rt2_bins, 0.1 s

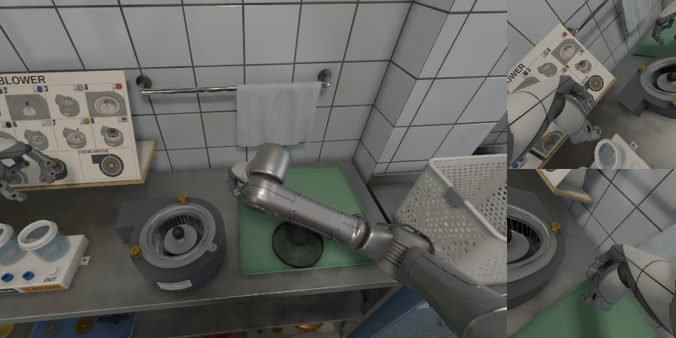R 597 -11 117, 0 1 -100, 88 47 0, 32, tips 15 26 134, 26 75 135, 7 75 135, -11 43 71. L 530 437 278, 0 0 -100, -94 34 0, 40, tips 14 -22 134, 25 -79 135, 7 -79 135, -11 -43 71. Base. Camera 137 -5 663, 72 -7 -69, -9 -100 0

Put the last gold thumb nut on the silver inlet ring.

0 126 111 125 128 127 123 176 128 128 128 128 128 128 128 128 128 128 128 128 128 128 128 128 128 128 155 128 128 128 128 128 128 128 128 128 128 128 128 128 128 128
